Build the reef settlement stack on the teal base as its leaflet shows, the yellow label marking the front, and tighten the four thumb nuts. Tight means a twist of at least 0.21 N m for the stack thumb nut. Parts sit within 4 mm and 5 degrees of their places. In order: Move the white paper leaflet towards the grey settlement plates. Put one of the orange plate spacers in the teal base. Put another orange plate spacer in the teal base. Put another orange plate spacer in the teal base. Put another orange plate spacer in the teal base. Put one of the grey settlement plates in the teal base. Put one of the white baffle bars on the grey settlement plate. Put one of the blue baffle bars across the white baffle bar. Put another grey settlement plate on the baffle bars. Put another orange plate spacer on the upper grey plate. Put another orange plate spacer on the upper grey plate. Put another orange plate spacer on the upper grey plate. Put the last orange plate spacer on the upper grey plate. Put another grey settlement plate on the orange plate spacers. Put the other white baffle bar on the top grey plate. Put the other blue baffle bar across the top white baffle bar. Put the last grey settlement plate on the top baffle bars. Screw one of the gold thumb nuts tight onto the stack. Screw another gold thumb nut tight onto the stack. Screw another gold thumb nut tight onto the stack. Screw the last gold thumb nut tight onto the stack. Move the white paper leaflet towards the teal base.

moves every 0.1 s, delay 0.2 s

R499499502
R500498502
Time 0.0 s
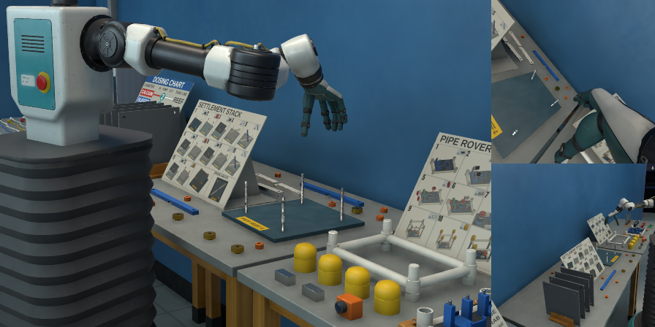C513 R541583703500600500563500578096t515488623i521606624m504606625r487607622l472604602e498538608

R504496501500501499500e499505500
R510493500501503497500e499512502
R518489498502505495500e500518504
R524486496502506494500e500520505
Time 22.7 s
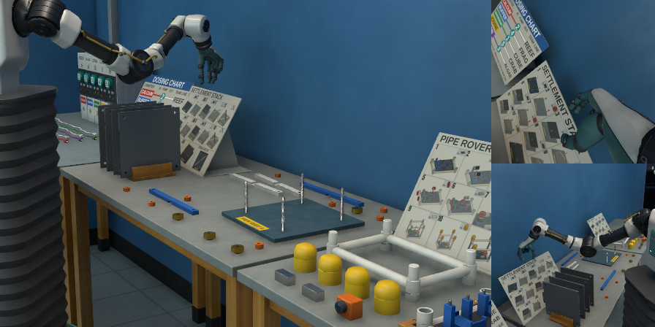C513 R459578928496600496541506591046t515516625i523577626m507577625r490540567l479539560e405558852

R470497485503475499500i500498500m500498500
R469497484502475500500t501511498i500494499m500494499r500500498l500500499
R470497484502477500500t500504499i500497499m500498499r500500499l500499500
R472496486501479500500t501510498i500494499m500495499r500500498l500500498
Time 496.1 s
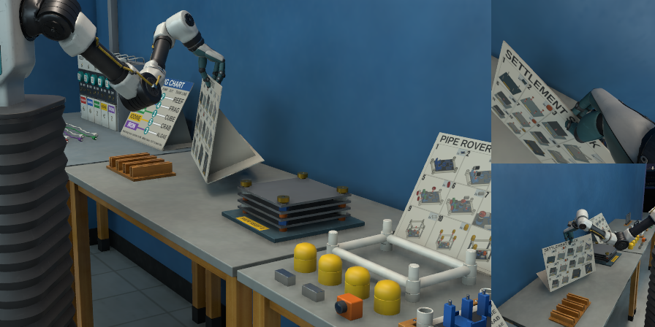C513 R471573843500600500593500537000t518540623i521552626m504549624r487546621l473547609e419569773

Rt495527486m501493496 B465501477
B476501485
B489500493
hold
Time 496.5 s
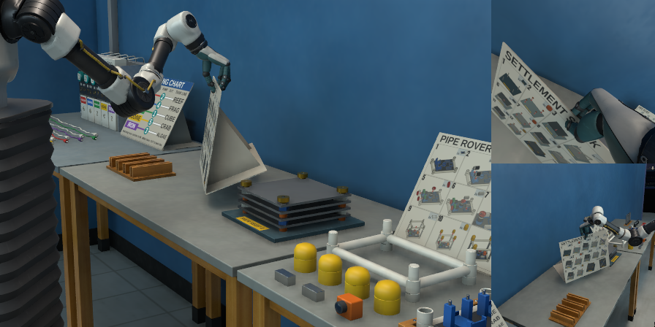C513 R474572816501600501595499531000t517539623i521552626m505549624r487546621l473547609e418569751

hold
hold
R498496497500500499500t494527486
hold
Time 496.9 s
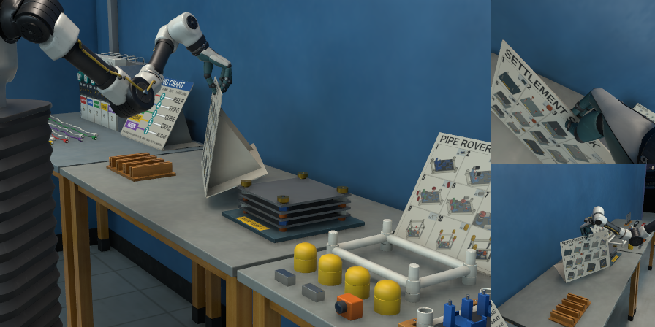C513 R475574817500600500595500530000t517539623i521552626m505550624r487546621l473547609e418569750

hold
hold
R499498500t493526487
hold
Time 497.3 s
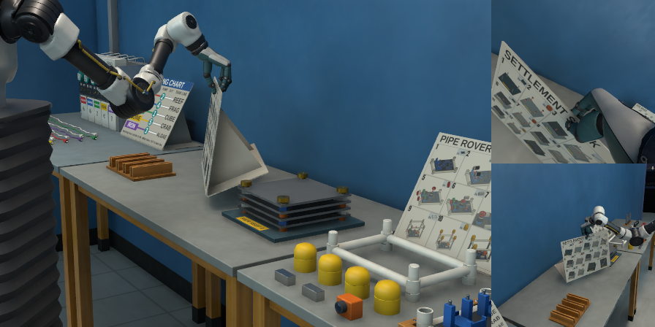C513 R474573816501600500595499530000t517539623i521552626m505550624r487546621l473547609e418569750

hold
R494497500500494501500
R489497500500486501500
R485497501500480501500
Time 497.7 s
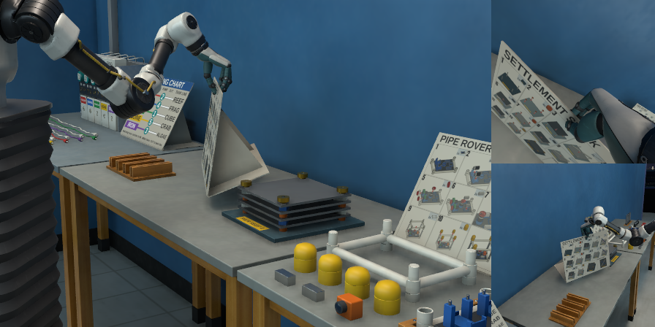C513 R474573816501600500595499531000t517539623i521552626m505549624r487546621l473547609e418569750

R483497501500478500500
R483500502500479499500
R485504501501482499500t492526486
R490513501501489500500
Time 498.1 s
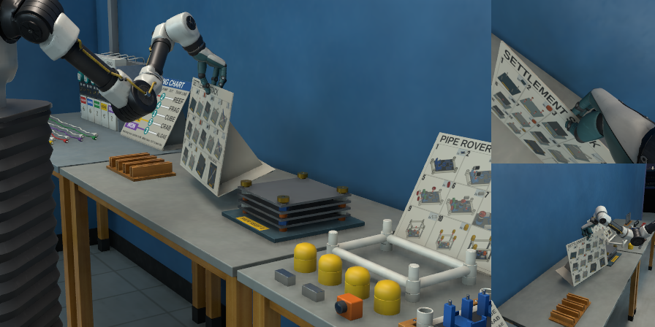C513 R468573817501600500581500558000t517539623i521552626m505550624r487546621l473547609e420571743

R496520500
R500525500
R503524502500501501500
R510518507498501502500
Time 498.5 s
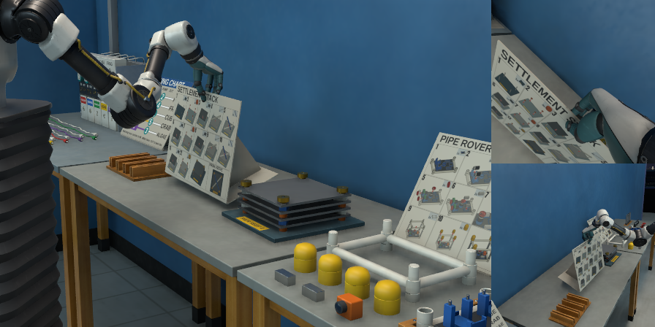C513 R466580817500600500575500566000t516539623i521551626m505549624r487547621l473547609e420574739

R517512511497501504500
R519514514496501506500
R519516514496501506500
R518517514496501506500t492526487r502495498
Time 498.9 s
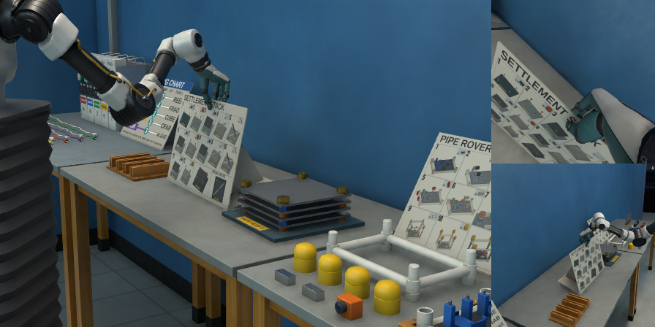C513 R473586821496600497576505565000t516539623i521551626m505549624r487547621l473548609e420571744

R516518513496501505500
R514518512496501505500
R511518511496501505500
R505515507497501503500r500496498l502498499
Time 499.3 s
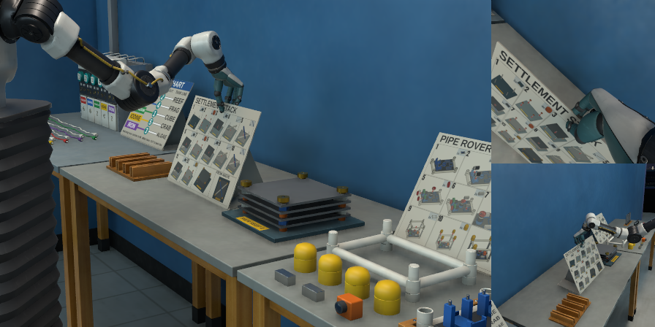C513 R481590827488599493576514563000t515539623i521551626m505549624r488547622l473548609e421562755

R498511503
hold
Rr501494497l503498499
hold
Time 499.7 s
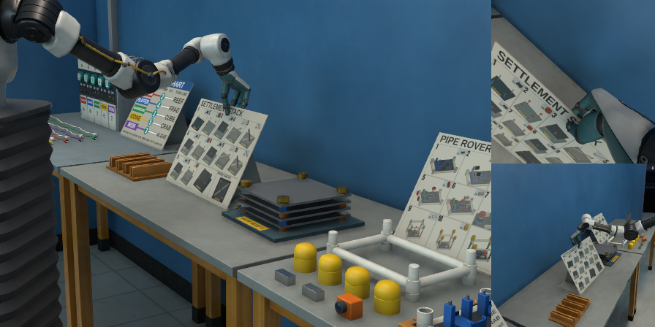C513 R484592829485598490576518562000t515538623i521551626m505549624r487547622l473549609e421558759

R495508498t495514495i499489496m500497499r501497499l501499499
Rt500499500i500499500m500499500r501500500l499500500
Rt500498500i500502500m500502500r500502500l499502500
Rt500497500i500506501m500504500r500503499l500502500
Rt500491500i500513499m500514501r500513500l500511500
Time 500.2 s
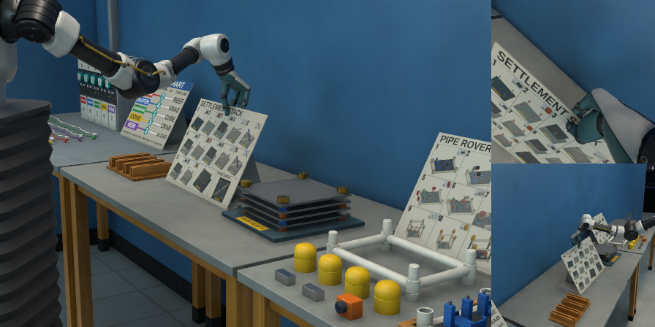C513 R484592829485598490576518562000t515536623i522553626m505550624r487548622l472549609e420559759

Rt500483500i500522497m500519501r499522500l500522500
R497498499t500486501i500521495r500518500l500520500
Rt500495501i499511498m499509500r501511500l501513500
Ri499501501r501505500
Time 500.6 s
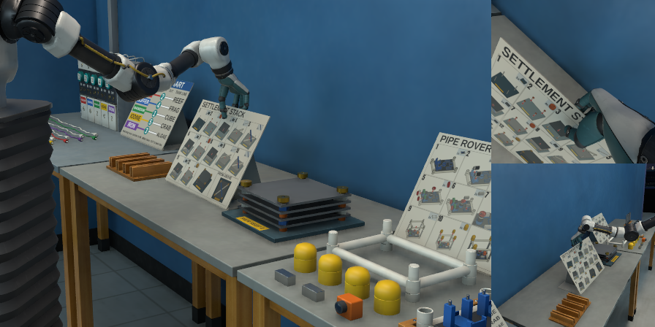C513 R483594829485598490576518562028t515523623i522568625m505565625r487564622l472565610e420560758

Ri500496502l500502500
R501494500
R504487502
R507480504
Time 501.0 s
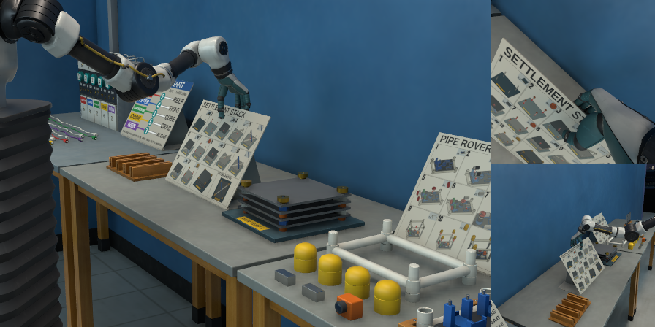C513 R483594829486598490576517562035t515522624i521573625m504571625r488572622l472574610e420559759

R508477506
R508476506
R507477506
R505483503
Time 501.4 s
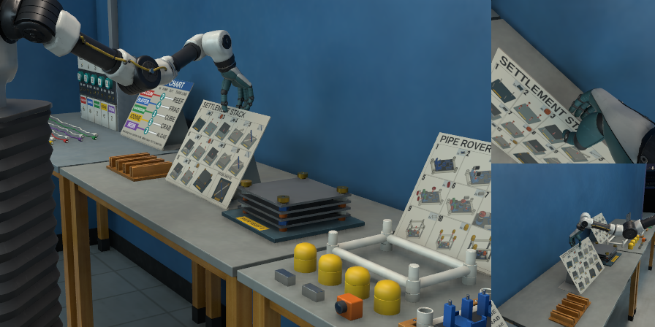C513 R486587831485598490576518562034t515522624i521572625m504571625r488572622l472574609e421552764

R502490501
hold
hold
hold
